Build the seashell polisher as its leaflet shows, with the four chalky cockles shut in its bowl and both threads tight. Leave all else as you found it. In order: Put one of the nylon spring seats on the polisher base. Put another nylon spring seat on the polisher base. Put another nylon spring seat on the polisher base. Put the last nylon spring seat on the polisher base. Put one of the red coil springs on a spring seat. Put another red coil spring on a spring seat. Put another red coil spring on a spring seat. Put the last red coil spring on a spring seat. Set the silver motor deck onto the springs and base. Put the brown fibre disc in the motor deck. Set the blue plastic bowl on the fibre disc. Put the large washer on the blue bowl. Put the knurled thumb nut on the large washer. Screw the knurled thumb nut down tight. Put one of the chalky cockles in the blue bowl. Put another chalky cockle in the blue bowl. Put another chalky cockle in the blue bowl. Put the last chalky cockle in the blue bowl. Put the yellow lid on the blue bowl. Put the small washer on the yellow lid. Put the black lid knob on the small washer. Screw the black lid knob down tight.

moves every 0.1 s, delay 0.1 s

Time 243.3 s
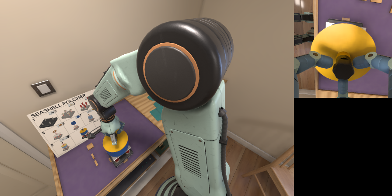C539 R460629327500600500465500594036t500474633i522513632m477513633e517514287

R500500501500445501500
R500500500500445501500
R500500500500445500500
R500500500500444500500
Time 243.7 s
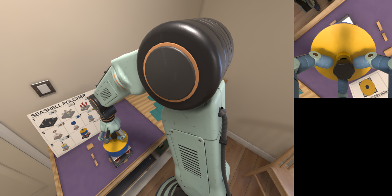C539 R460629327499600500404499527036t500474633i522513632m477513633e517514287

R500500500500445500500
R500500500500444500500
R500500500500445501500
R500500500500446501500
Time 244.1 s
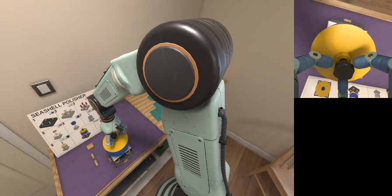C539 R460629327500600500416500445036t500474633i522513632m477513633e517514287

R500500500500444500500
R500500500500444500500
R500500500500444501500
R500500500500445501500
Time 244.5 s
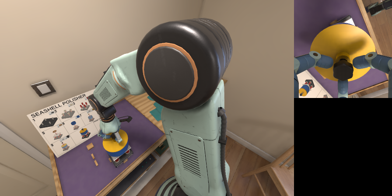C539 R460629327500600499484499401036t500474633i522513632m477513633e517514287

R500500500500445500500
R500500500500448500500
R500500500500469501500
R500500500500490500500
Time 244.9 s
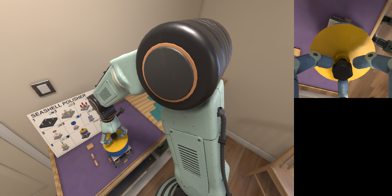C539 R460629327500600499554499416036t500474633i522513632m477513633e517514287

R500500500500498500500
hold
hold
R500500500500502500500t500505500i496498501m505497500
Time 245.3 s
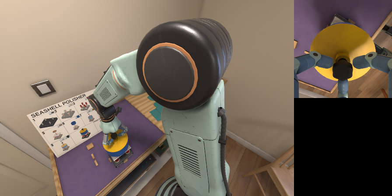C539 R460629327500600499569500427036t500474633i522513632m477513633e517514287

hold
R500500500500502500500t500505500
R500500500500503500500t500499500i496497500m500500499
Rt500501498i497498497m504498497
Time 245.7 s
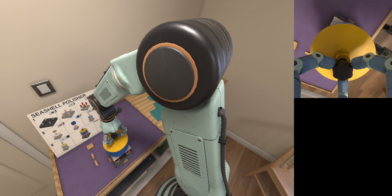C539 R460629327500600499567500426029t500478633i519511633m480511633e517514287

R501500500500506500500t500503497i494497496m507496496
R500500500500525500500t500504497m507495496
R500500500500544499500t500504498m507495496
R500500500500553499500t500504498i494497497m507495496
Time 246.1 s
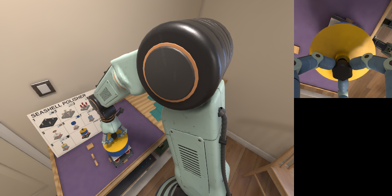C539 R460629327499600499559500419027t500478632i518510632m481511632e517514287

R500500501500555499500t500505498i493497496m508494496
R500500501500555500500i492496495m509494495
R500500501500556500500t500506497m509493495
R501500500500555499500i491496495
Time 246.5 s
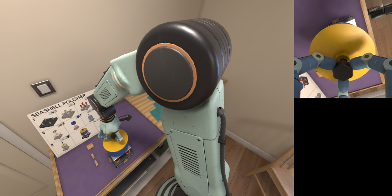C539 R460629327499600499474499404026t500479632i518510632m482511632e517514287

R501500500500556499500
R500500501500556499500
R500500501500554500500
R501500500500555500500
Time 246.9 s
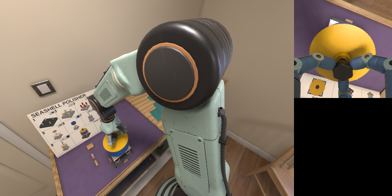C539 R460629327500600500411500454026t500479632i518510632m482511632e517514287

R501500500500556499500
R501500501500555499500
R501500501500555500500
R501500500500555500500
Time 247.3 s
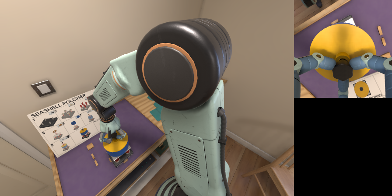C539 R460629327500600500403500526026t500479632i518510632m482511632e517514287

R501500500499555500500
R501500500499556500500i491497495m507492495
R501500500500555499500
R501500500500556499500
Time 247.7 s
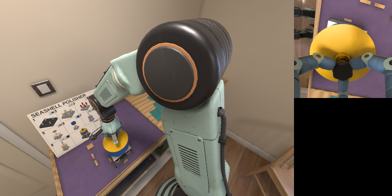C539 R460629327499600499463500593026t500479632i518510632m482511632e517514287

R501500500500556500500
R501500500500554500500
R501500500500555499500
R501500500500555499500
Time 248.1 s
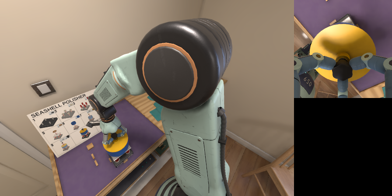C539 R460629327499600500545501589026t500478632i518510632m482510632e517514287

R501500500500555500500
R500500499500555500500
R500500499500554499500
R500500500500556499500
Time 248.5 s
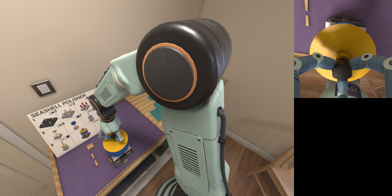C539 R460629327499600499593501537026t500478632i518510632m481510632e517514287

R500500500501552500500
R500500500501532500500
R500500500500511500500
Rt500505498i493498497m507494496
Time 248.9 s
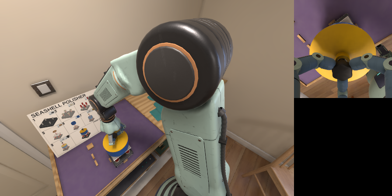C539 R460629327499600500591501459026t500478632i518510632m481510632e517514287

Rt500504499i495499498m505494497
Rt500503499i496499498m504496497
R500500500500498500500t500501499i498500499m502498499
R500500500500493500500t500499500i501500500m500501500
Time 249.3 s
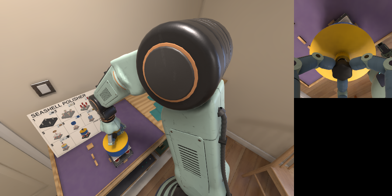C539 R460629327499600500591500458027t500478632i518510632m481510633e517514287

R500500500500474500500t500497500i503501500m498501500
R500500500500455500500t500496500i503501500m497502500
R500501500500447500500
R500500500500446500500t500499500i502501500
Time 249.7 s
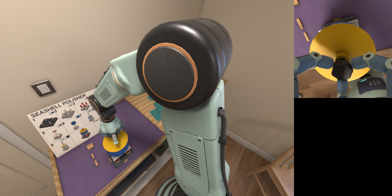C539 R460629327500600500600500506033t500474632i520511632m478511633e517514287

R500500500500446501500i502501500m499501500
R500500500500445501500i502501500
R500500500500444500500i501501500m500501500
R500500500500444500500
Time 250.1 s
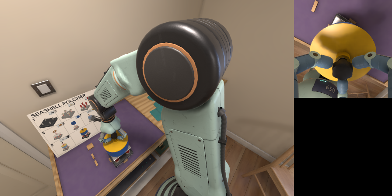C539 R460629327500600500563500577036t500474632i522512632m477512633e517514287

R500500500499445501500
R500500500499445501500
R500500500500445500500
R500500500500446500500
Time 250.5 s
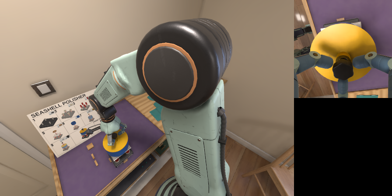C539 R460629327499600499494501600036t500474632i522513632m477513633e517514287

R500500500500444501500
R500500500500444501500
R500500500500445500500
R500500500500444500500
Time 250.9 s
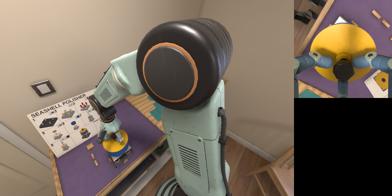C539 R460629327499600500416500554036t500474632i522513632m477513633e517514287

R500500500500446501500
R500500500500445501500
R500500500500444500500
R500500500500444500500
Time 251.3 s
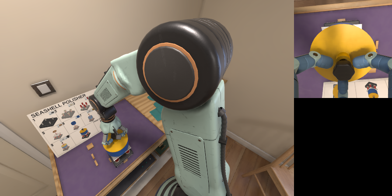C539 R460629327499600499403499475036t500474632i522513632m477513633e517514287

R500500500500444500500
R500500500500445501500
R500500500500444501500
R500500500500445500500
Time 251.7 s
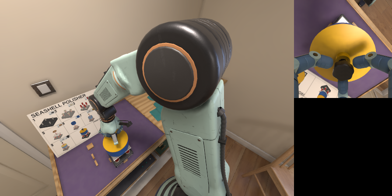C539 R460629327499600499455499411036t500474632i522513632m477513633e517514287

R500500500500445500500
R500500500500445501500
R500500500500445501500
R500500500500448501500
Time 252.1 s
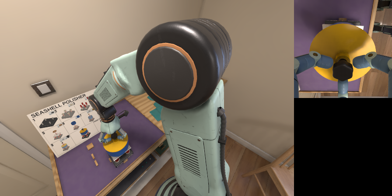C539 R460629327500600499536500407036t500474632i522513632m477513633e517514287

R500500500500468500500
R500500500500489500500
hold
hold
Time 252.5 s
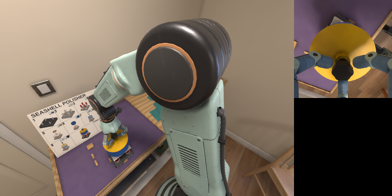C539 R460629327500600499569500427036t500474632i522513632m477513633e516514287

R500499501500501500500t500505500i496498500m505497500
R500499501500502500500
R500499500500503500500i496498500
Rt500500501i496498500m500500499
R500500500500502500500t500500499i498499499m503498498
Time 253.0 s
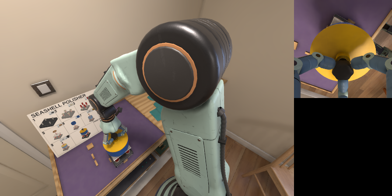C539 R460629327500600499567500425029t500478633i519511632m480512634e517514287

R500500500500506500500t500503498i495497497m507496496
R500500500500525500500t500504497i495497496m508495495
R500500500500544499500m507495496
R500500501500553499500i494498497
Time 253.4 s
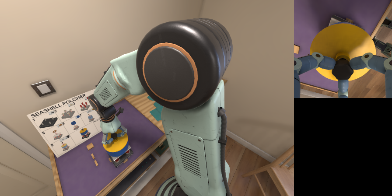C539 R460629327499600499553500415027t500478632i518510632m481511633e517514287

R500500501500555500500t500504498i493498497m507495496
R500500500500556500500i492497496m508494495
R500500500500555499500t500505498
R500500501500556499500
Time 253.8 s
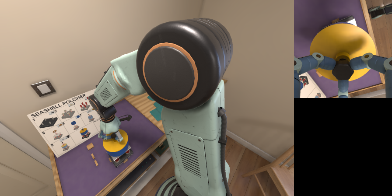C539 R460629327499600499474499403026t500478632i518510632m481511633e517514287

R500500501500555499500
R500500501500555499500m508493495
R500500501500555500500i492497495
R501500501500556500500
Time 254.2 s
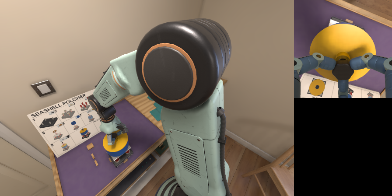C539 R460629327500600500416500445026t500479632i518510632m482511632e516514287

R501500500500556500500
R500500500500555499500
R500500501500555499500
R501500501500556500500
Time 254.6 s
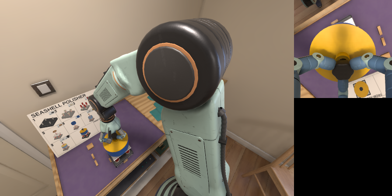C539 R460629327499600500403500526026t500479632i518510632m482511632e517514287

R501500500500555500500
R501500500500555500500
R501500500500556500500
R501500500500555500500
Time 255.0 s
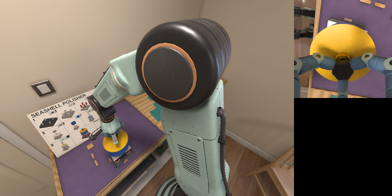C539 R460629327500600500464500593026t500479632i518510632m482510632e517514287

R501500500500555500500
R501500500500555500500
R501500500500555500500
R501500500500556499500
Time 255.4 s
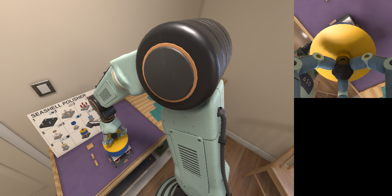C539 R460629327500600500545500590026t500479632i518510632m482510632e517514287

R500500500500556499500
R500500500500554500500
R500500500500556500500
R500500500500555500500
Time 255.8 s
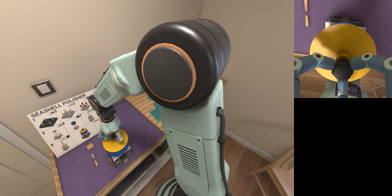C539 R460629327500600499596500526026t500478632i518510631m482510632e516514287

R500500500500552499500
R500500500500531499500
R500500500500511500500
Rt500504497i494498497m506494496
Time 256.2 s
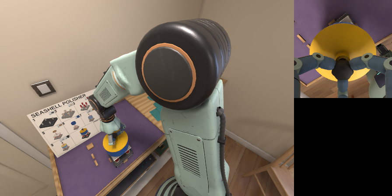C539 R460629327500600499592500462026t500478632i518510631m481510632e516514287

Rt500503498i495499498m504495497
Rt500502498i496499498m503496498
R500500500500498500500t500501500i499500500m502499500
R500500500500493500500t500499500i501500500m500501500
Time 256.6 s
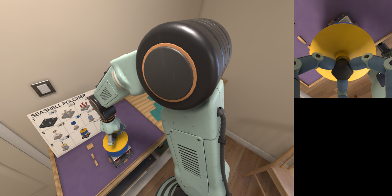C539 R460629327499600499591500458027t500478632i518510631m481510633e516514287

R500500500500474500500t500497500i503501500m498502500
R500500500500455500500t500497500i503502500m497502500
R500500500500447500500
R500500500500444501500m498501500
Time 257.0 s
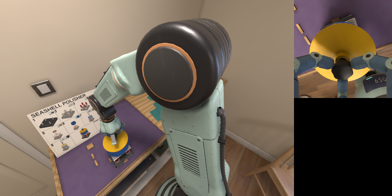C539 R460629327500600499600500494032t500475632i520511632m479511633e516514287

R500500500500445501500i501501500
R500500501500445501500m500501500
R500500500500445500500i501501501
R500500500500445500500t500500501
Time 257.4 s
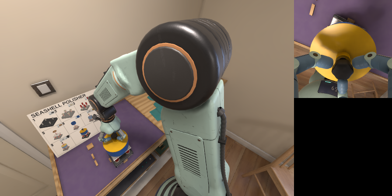C539 R460629327500600500578501562035t500474632i522512632m477512633e516514287

R500500500500445501500
R500500500500444501500
R500500500500444500500
R500500500500445500500
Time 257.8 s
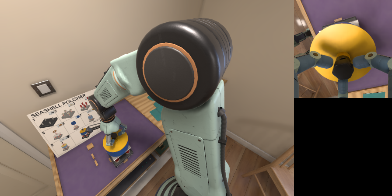C539 R460629327499600500495500600036t500474633i522513633m478513633e517514287

R500500500500445500500
R500500500500445500500
R500500500499445500500
R500500500499445501500
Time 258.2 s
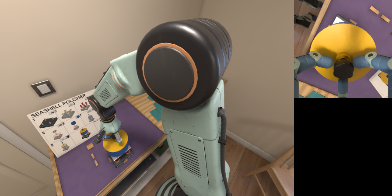C539 R460629327500600500430500571036t500474633i522513633m478513633e517514287

R500500500500445501500
R500500500500444500500
R500500500500444500500
R500500500500444501500
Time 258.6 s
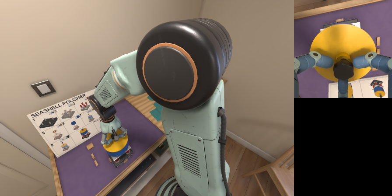C539 R460629327500600499401500485036t500474633i522513633m478513633e516514287

R500500500500445501500
R500500500500444500500
R500500500500445500500
R500500500500445501500
